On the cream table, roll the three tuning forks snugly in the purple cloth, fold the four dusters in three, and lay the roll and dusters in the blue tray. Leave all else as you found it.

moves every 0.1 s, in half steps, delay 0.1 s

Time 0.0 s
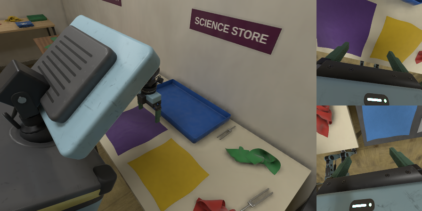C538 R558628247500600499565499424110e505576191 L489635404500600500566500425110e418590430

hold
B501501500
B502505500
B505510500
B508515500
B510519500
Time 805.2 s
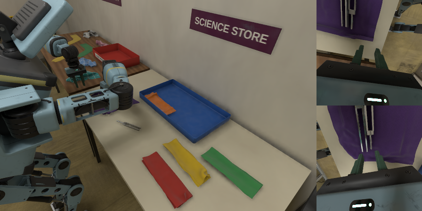C538 R431665468491599495562510578032e465609397 L375658498509599489421500439032e300590532

R548500436507486495500e538492425
R547500437504486494500e531488430
R547502437502484495500e525494432
R548506435500482496500e523494431
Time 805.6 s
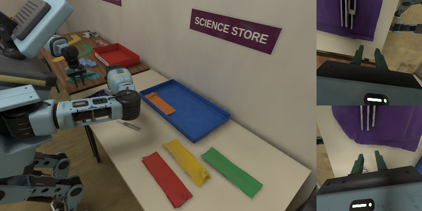C538 R441665454495600499553504584032e472608381 L375658498509599489421500439032e300590532

R549506432500484496500e520496428
R548506435500484496500
R545508438500486496500
R539512444500488496500
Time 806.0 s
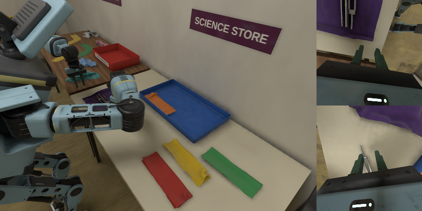C538 R451667440498600500543501590032e476608365 L375658498509599489421500439032e300590532

R532514456500490496500
R525516469499494498500
R516518481
R511522489
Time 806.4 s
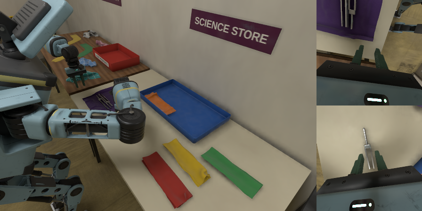C538 R458670431500600500537500593032e476609357 L375658498509599489421500439032e300590532

R506524493
R503518497
R502506499
hold
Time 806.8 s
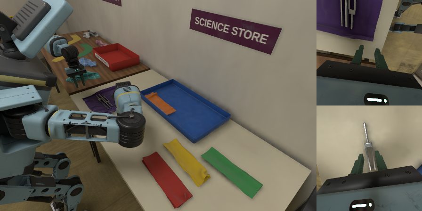C538 R459674430500600499537501593032e476610356 L375658498508599489421500439032e300590532

hold
R500506500
R502512499500504500500
R501516497502506499500
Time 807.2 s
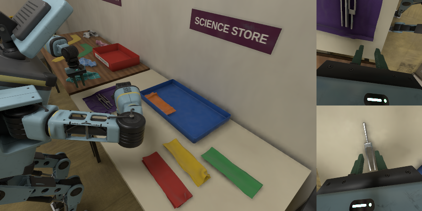C538 R459675430500600500539500592032e476611356 L375658498508599489421500439032e300590532

R501516497502506499500
R501516497500506500500
R502512499e500500500
R502506499500502500500e501494502
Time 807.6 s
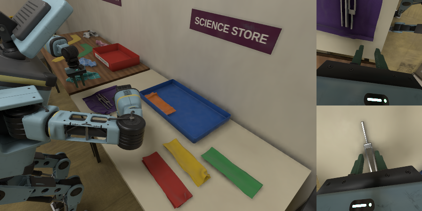C538 R459678429500600500542500591032e476612355 L375658498508599489421500439032e300590532

hold
hold
R500500500
R500500500500500500495
hold
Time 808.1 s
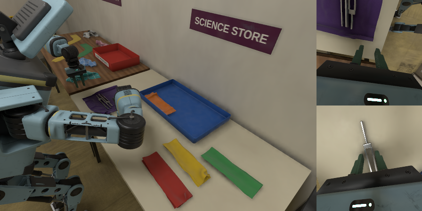C538 R460678429500600500542500591030e476612355 L375658498508599489421500439032e300590532

R500500500500500500495
R500502500500500500495
R500502500500500500495
hold
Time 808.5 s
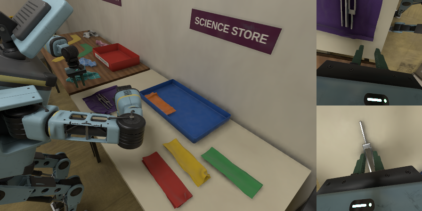C538 R460678429500600500542500591022e476612355 L375658498508599489421500439032e300590532

R500500500500500500495
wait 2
R496480501
R493460505
R491452510
R486456514
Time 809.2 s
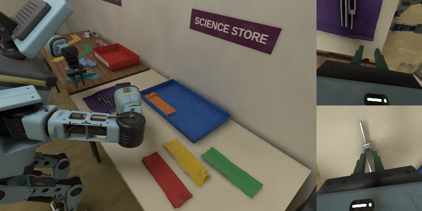C538 R458672430500600500542500591022e476609356 L375658498508599489421500439032e300590532

R478466521501504502500
R472476532501508502500
R461482543501510502500
R451484551501514502500
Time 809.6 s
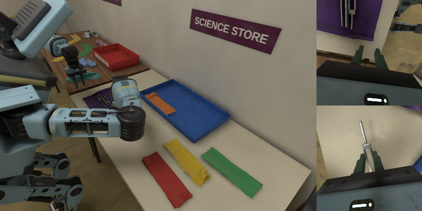C538 R452666437499600501547500588022e476608364 L375658498508599489421500439032e300590532

R445484558501516504500e491494566
R443486563503518503500e487492572
R441490563503518503500
R441494563503516503500
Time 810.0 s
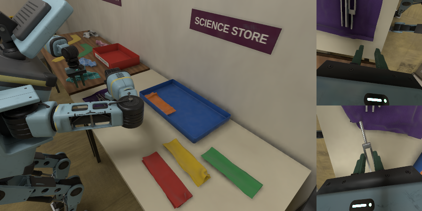C538 R440663450497600502558500582022e473607379 L375658498508599489421500439032e300590532

R444496560501516504500
R448498559501516502500
R446502559499514498500
R443506563499514496500e457496579
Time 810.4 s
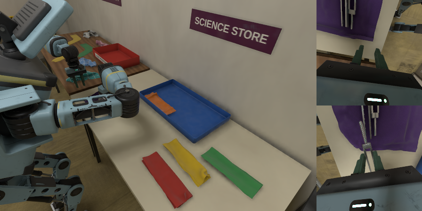C538 R428663463497600503567500574022e467608394 L375658498508599489421500439032e300590532

R441508563497514497500
R445508562499514496500
R451512555499512498500
R457514549499508498500
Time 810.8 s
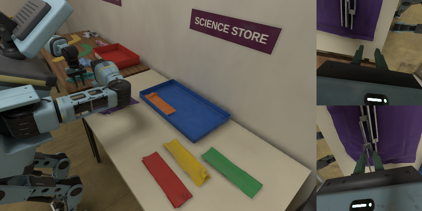C538 R417665476499600501574500567022e456609410 L375658498508599489421500439032e300590532

R468516538499506498500
R476518526
R485522517
R491524510
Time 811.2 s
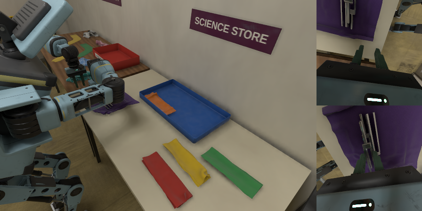C538 R411669482500600500576500565022e449611416 L375658498508599489421500439032e300590532

R496516506
hold
hold
hold
R500500500502500499500
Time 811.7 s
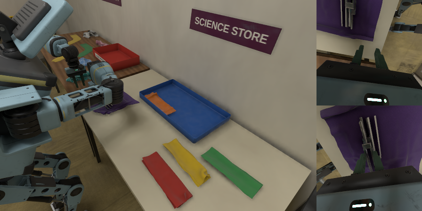C538 R410671483500600500576500565022e448612417 L375658498508599489421500439032e300590532

R500504500505500496500
R499508498506500493500
R498510501507500491500e499494503
R498510501507500491500e499494503
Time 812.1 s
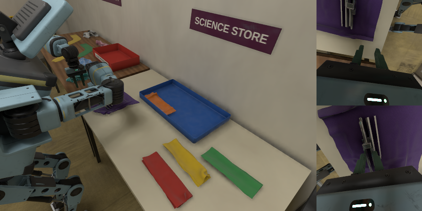C538 R410673483505600504576493565022e449612416 L375658498508599489421500439032e300590532

R498508501507500491500e500496500
R500510500508500493500e502500499
R498508501508500493500
R500508500506500493500
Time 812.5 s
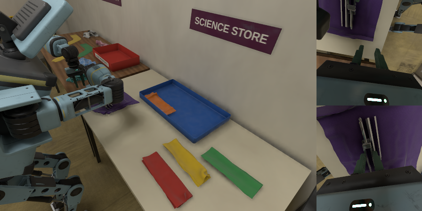C538 R410675483511599510575485564022e449612416 L375658498508599489421500439032e300590532

hold
hold
R500500500
hold
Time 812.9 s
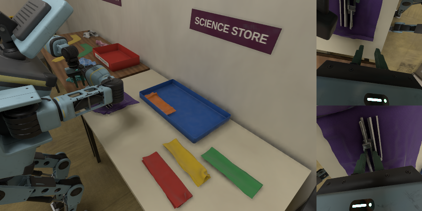C538 R410676483513599511575483564022e449612416 L375658498508599489421500439032e300590532

hold
hold
hold
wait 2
R500500500500500500510
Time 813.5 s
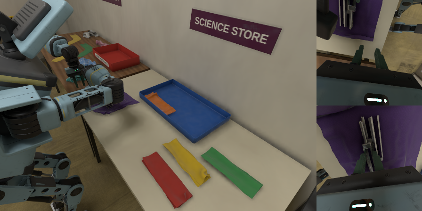C538 R410676483512599511575483564022e449612416 L375658498508599489421500439032e300590532

R500500500500500500507
hold
hold
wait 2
R499480498498500501500 L499504498
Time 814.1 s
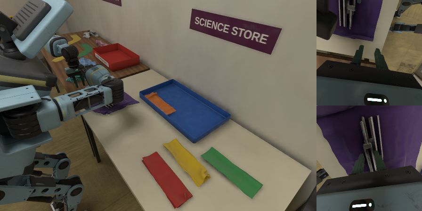C538 R410676483512599511575483564029e449612416 L375658498508599489421500439032e300590532

R498460494496500501503 L501508497
R496454491497500503500 L500512496
R497462486497500503500 L500512494
R504472471496500506500 L501514491503500501500
